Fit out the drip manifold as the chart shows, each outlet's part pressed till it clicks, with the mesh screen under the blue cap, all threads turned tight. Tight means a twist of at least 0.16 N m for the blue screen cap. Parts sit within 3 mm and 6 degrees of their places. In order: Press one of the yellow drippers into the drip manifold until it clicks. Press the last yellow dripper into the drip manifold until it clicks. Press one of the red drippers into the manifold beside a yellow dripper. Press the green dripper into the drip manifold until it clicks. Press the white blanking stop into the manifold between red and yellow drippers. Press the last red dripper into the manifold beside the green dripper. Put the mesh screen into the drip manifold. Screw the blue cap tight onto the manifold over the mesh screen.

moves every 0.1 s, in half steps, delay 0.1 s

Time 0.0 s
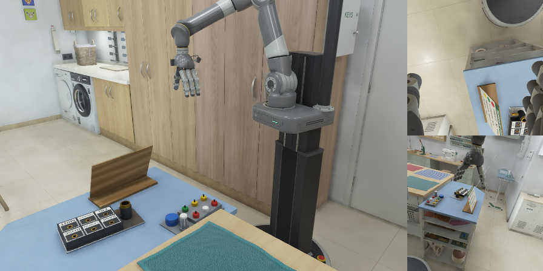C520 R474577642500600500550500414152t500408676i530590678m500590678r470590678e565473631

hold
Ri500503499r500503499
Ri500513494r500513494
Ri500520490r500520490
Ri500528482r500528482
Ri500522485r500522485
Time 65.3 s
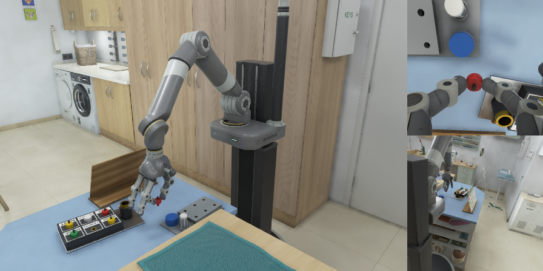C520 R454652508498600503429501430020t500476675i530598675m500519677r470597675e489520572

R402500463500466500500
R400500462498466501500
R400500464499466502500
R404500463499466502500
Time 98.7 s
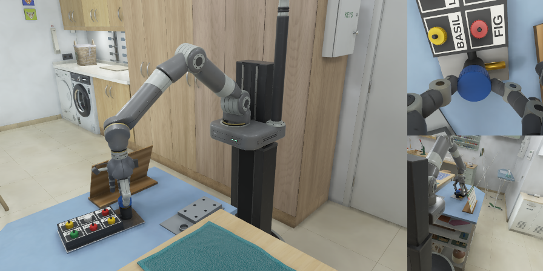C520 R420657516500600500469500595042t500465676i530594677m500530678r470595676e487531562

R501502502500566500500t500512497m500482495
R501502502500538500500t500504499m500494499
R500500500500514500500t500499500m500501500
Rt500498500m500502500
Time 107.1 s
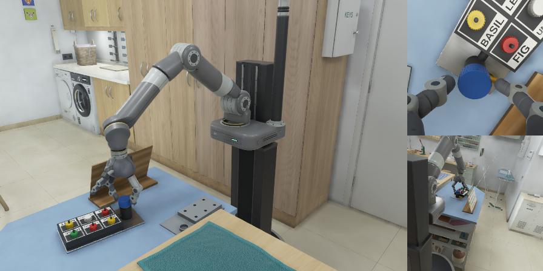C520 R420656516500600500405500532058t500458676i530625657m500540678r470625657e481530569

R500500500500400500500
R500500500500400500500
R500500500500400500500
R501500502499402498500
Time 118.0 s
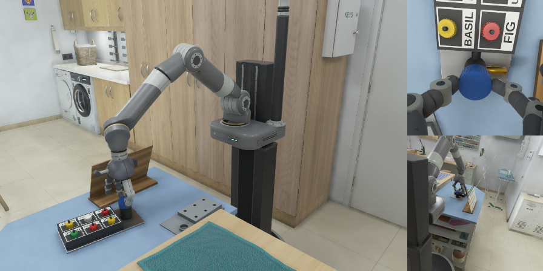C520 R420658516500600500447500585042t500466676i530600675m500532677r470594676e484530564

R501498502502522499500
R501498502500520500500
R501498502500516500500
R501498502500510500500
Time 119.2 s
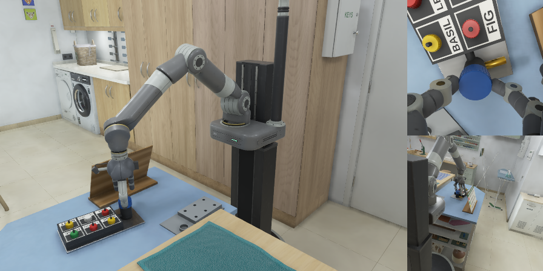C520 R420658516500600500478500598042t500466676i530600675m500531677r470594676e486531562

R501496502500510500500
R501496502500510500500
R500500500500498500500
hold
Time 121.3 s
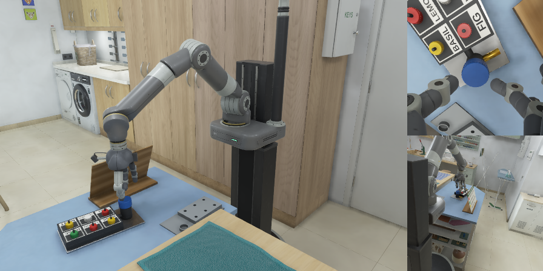C520 R420645516500600499495501600047t500463676i530600675m500534677r470594676e490527563

R495394497t500488500i500514491r500518490
R472406483i500513491m500509500r500516490
R448428465i500512490r500513490
R431460453i500510492r500511492
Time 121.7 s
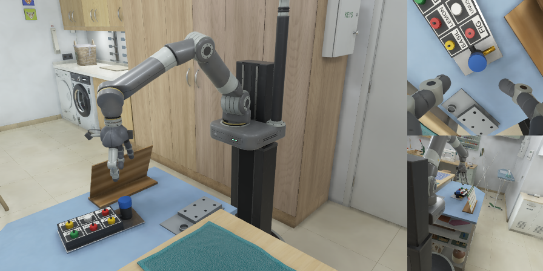C520 R416623514499600499495501600072t500451676i530616665m500547678r470615665e494521567

R425486448i500507494r500507494e432578473
R430500451r500504497e429586478
R437504460e438586480
R454506471i500502498e454570484
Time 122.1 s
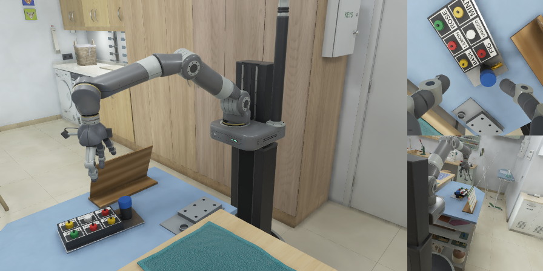C520 R401620503500600500495500600073t500450676i530623659m500547678r470624657e482536562

R472506481
R485504490
hold
hold
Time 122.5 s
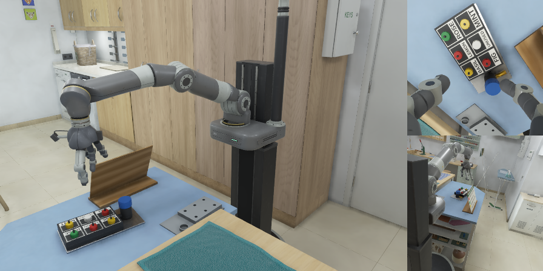C520 R396621499500600500495500600074t500450676i530622659m500547678r470625657e474548560

hold
hold
hold
hold
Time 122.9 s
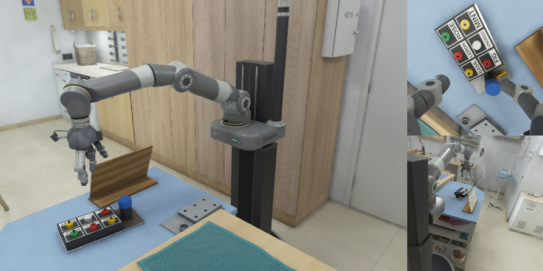C520 R396621499500600499495501600074t500450676i530622659m500547678r470625657e474548560

hold
hold
hold
hold
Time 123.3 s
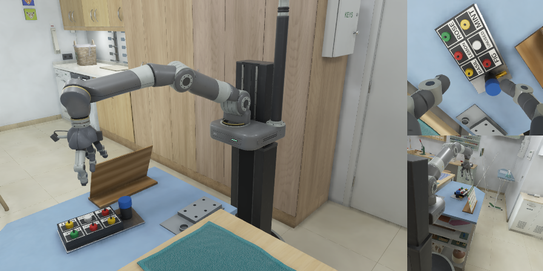C520 R396621499500600499495501600074t500450676i530622659m500547678r470625657e474548560

hold
hold
hold
hold
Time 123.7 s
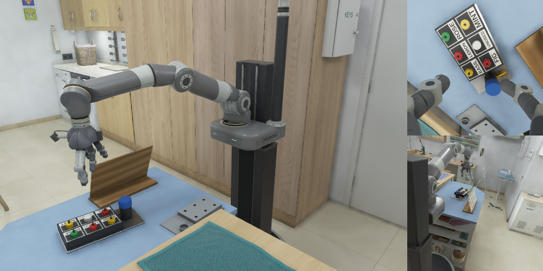C520 R396621499500600499495501600074t500450676i530622659m500547678r470625657e474548560

done
